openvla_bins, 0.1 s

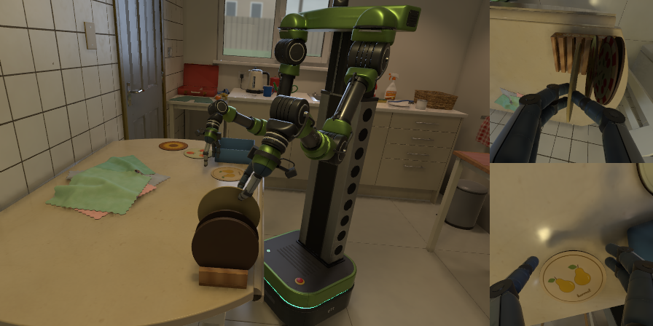R -159 -20 1414, -6 93 37, 29 -34 89, 100, tips 0 -59 146, 12 58 146, -12 59 146. L -5 79 765, -47 75 47, -12 47 -87, 0, tips 0 7 145, 12 -8 147, -12 -8 146. Base. Camera 1342, 6 -93 -36

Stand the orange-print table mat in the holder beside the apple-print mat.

128 128 128 128 128 128 202 128 128 128 128 128 128 128 128 128 128 131 128 125 128 128 0 128 128 128 128 128 128 128 128 128 128 128 128
